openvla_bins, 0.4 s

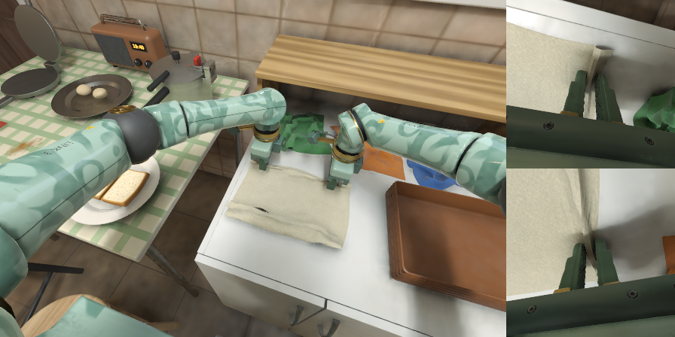R 220 39 646, 0 62 79, 32 -75 58, 14. L 33 -15 689, -1 61 79, 32 -75 58, 14. Base. Head 19 52. Camera 546, 0 -62 -79

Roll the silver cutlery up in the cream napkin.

127 130 126 128 128 128 16 127 130 126 128 128 128 18 128 128 128 128 128
